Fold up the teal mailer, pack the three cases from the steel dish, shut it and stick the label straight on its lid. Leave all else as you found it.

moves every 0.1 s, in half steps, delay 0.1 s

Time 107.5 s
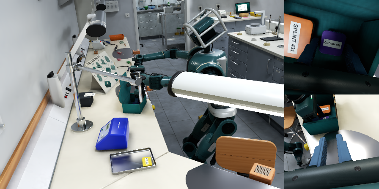C523 R473675746483553417402500520021e556643808 L472704703475597506522500598055e510638630

L500472500
L498430500
L498402489
L497402473
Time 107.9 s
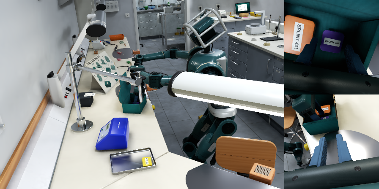C523 R473675746483553417402500520021e556643808 L472694703474596506522500597055e510632628

L495426446e504456450
L491458414e508470422
L491482396e514486405
L490490390
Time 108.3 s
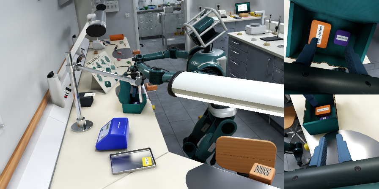C523 R473675746483553417402500520021e556643808 L471680689474596506522500597055e512625612

L492492392
L494492391
L506494393498504498500
L524498397498510498500e548500408
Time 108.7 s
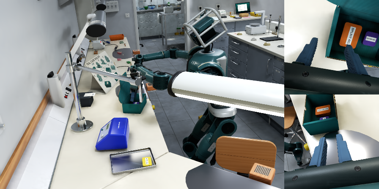C523 R473675746483553417402500520021e556643808 L470678665474596506523500597055e519626592

L539502400500512498500e556502409
L547504402500514498500e566508408
L551504404498516498500e570508417
L553504405498516498500
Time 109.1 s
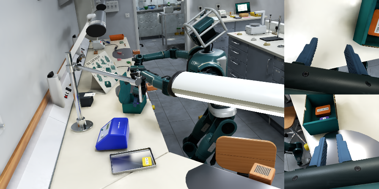C523 R473675746483553417402500520021e556643808 L478679643475597509532500595055e533627572

L553504405498516498500
L551504404500518498500
L549506404500520498500
L547510402498522498500
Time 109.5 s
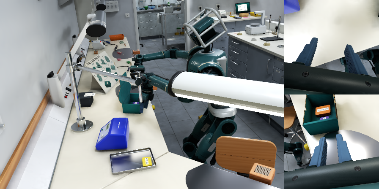C523 R473675746483553417402500520021e556643808 L490680622477597511545500590055e553631557

L545512401498524498500
L545512403498526498500
L545514401498526498500
L543514401500526498500
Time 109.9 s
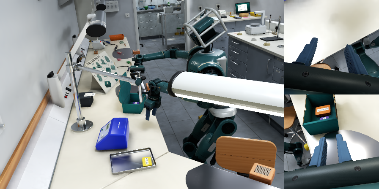C523 R473675746483553417402500520021e556643808 L500682600480597514560501580055e575636550

L533514399500528498500
L522514396498530500500
L512514394498530500500
L506514393498530498500
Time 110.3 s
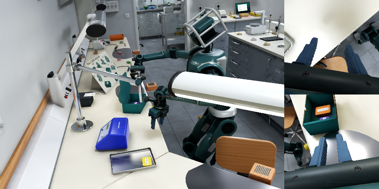C523 R473675746483553417402500520021e556643808 L506685578484597518576501565055e588637549

L498514393498532498500
L487514395498534500500
L476516399498536500500
L465516403498538500500
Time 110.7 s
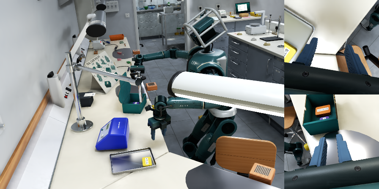C523 R473675746483553417402500520021e556643808 L505688554489597520589500545055e584637549

L458518409498536500500
Re500500502 L452522418498532500500e409492516
L449524432498528500500
L447522442496522499500
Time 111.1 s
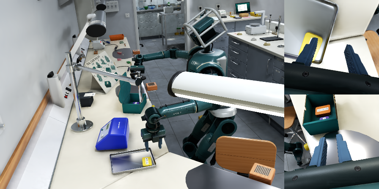C523 R473675746483553417402500520021e556643808 L497693537495597522597500524055e570636551

L458524458496514499500
L474514478
L491504494498502502500
hold
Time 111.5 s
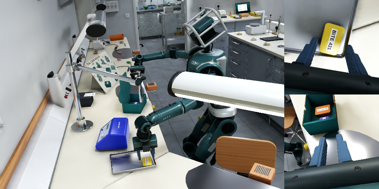C523 R472675746483553417402500520021e556643808 L489697528497598521599500513055e553637557

hold
L498500502
hold
L498500502
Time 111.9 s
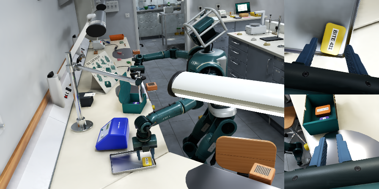C523 R473675746483553417402500520021e556643808 L488697528497598521599500512055e553637557

hold
hold
hold
L500514500
L500526500
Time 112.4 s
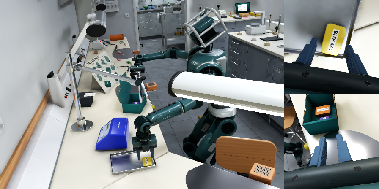C523 R473675746483553417402500520021e556643808 L488697528497598521599500512055e553637557

L500532500
L500528500
L500518500
L500506500
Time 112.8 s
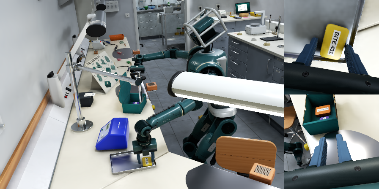C523 R473675746483553417402500520021e556643808 L488703528497598521599500512055e552639558

hold
hold
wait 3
L502500498
hold
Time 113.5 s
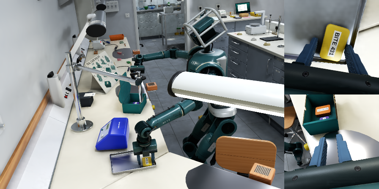C523 R473675746483553417402500520021e556643808 L488703528497598521599500512055e552639557

hold
hold
L500500500500500498482
hold
hold
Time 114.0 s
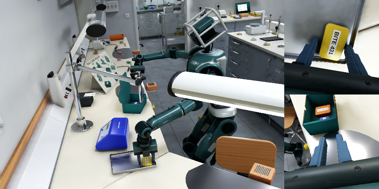C523 R473675746483553417402500520021e556643808 L489703528498598521599500512053e552639558

hold
hold
L500500500500500500492
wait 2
L498490500
L496470501
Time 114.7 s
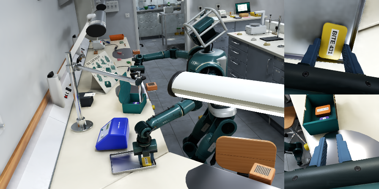C523 R473675746483553417402500520021e556643808 L489703528498598521599499512044e552639558

L497448505500498500500
L506430509500494500500
L520440521500486500500
L531472539500474500500
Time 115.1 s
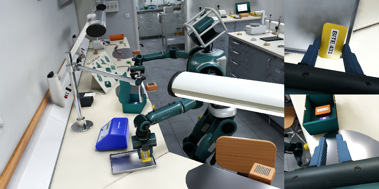C523 R473675746483553417402500520021e556643808 L489691530497598520599500516044e558635555

L539500559500466500500
L545510571500462500500
L547508579502464500500
L551502588502464500500
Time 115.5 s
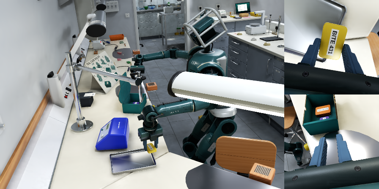C523 R473675746483553417402500520021e556643808 L498690542492598518592501540044e577636549

L544496595502466500500
L530492600500466500500e543508501
L517492604500466498500e520508502
L507490606502468498500e500502502
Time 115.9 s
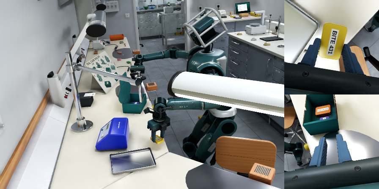C523 R473675746483553417402500520021e556643808 L506689563486598515578501562044e588638549

L496490605502468500500e479496502
L490490606500468500500
L481490602500472500500
L469488600500476500500
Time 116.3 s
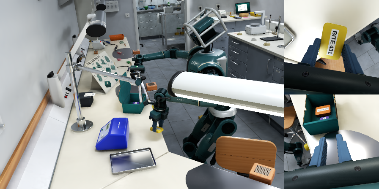C523 R473675746483553417402500520021e556643808 L505687586484598512561501579044e581637549

L461488598500478500500
L457490597500478500500e407478524
L456490595502480500500
L454488595502480502500
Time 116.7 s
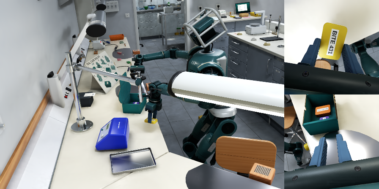C523 R473674746483553417402500520021e556643808 L496684607482598509548500588044e560632554

L452490594500482502500
L450490592500484500500e409478555
L448490591500486500500
L445486589500488502500
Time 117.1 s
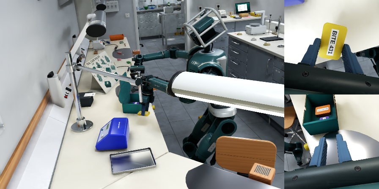C523 R473675746483553417402500520021e556643808 L486682628481598507536500593044e539628566

L445488589500488502500
L447490589502488502500
L448490591502490502500
L450490592500490502500e445486589
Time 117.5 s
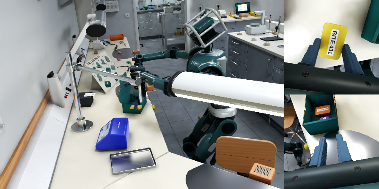C523 R473675746483553417402500520021e556643808 L474680648480598506527500596044e524626584

L464494597500492500500e453486590
L481500602e461492588
L495508603500498502500
L501510604
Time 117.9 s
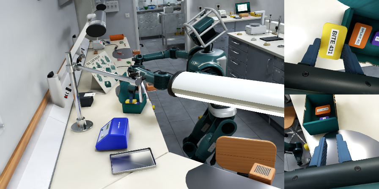C523 R473675746483553417402500520021e556643808 L468679667481598505523500597044e516624599

L503506582
L502502537
L501500506
L500500498502500500500
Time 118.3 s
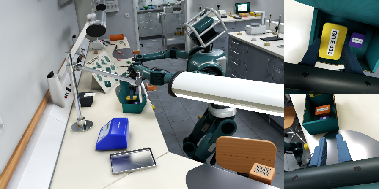C523 R473675746483553417402500520021e556643808 L468680683480598504522501598044e512625614

hold
L501514506500502500500
L502540519500506500500
L503562523
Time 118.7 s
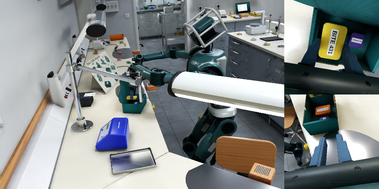C523 R473675746483553417402500520021e556643808 L468683684480598505523500597044e512627614

L503572513e496530511
L502566502e497528505
L500550498e500520500
Re500500500 L502532500e500514502
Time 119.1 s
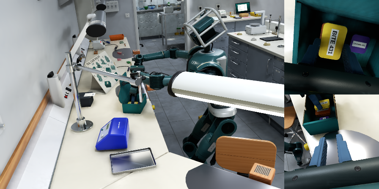C523 R473674746483553417402500520021e556642808 L469695686480598505524500597044e511632616

L500510500
hold
hold
hold
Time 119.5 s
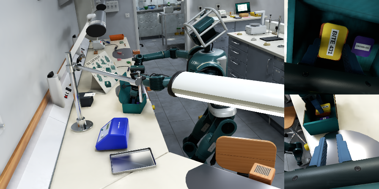C523 R473675746483553417402500520021e556642808 L469699687480598506524500597044e511634616

L500506500498502500514
L500506500498502500509
L500502500500500500500
hold
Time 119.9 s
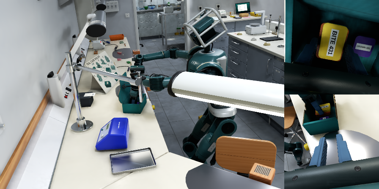C523 R473675746483553417402500520021e556642808 L469700687480598505525500597053e511634617

L502478498
L507444497
L515420499
L526414501
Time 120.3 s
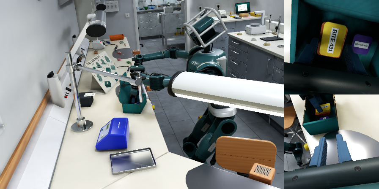C523 R473675746483553417402500520021e556642808 L470692686480598505525500597053e511630615

L547436510e505462495
L575472524e504472501
L572498525e501488506
L538502514e499498504
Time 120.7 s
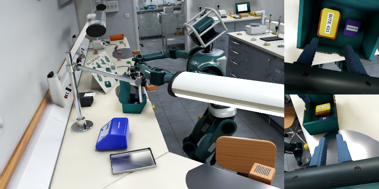C523 R473675746483553417402500520021e556643808 L482681689480598505525500597053e512624614

Le500500500
hold
L500502500
R486500491500498500480 L502510500500498500507
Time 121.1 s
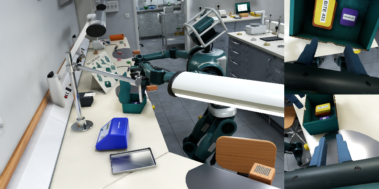C523 R473675746483553417402500520021e556642808 L485682690480598505525500597053e512624614

R458500475500496500500 L506530501500496500500
R440500463500496500500 L506542501500496500500
R442500457500496500500 L504538501
R458500455 L502524500
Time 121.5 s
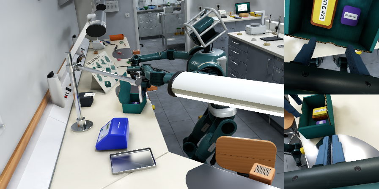C523 R465675741485553416402500518001e547643802 L485687691480598505523500597060e512626615

R478500450
R496502460 L502514498
R517502477e508494510
R529500490e518492520
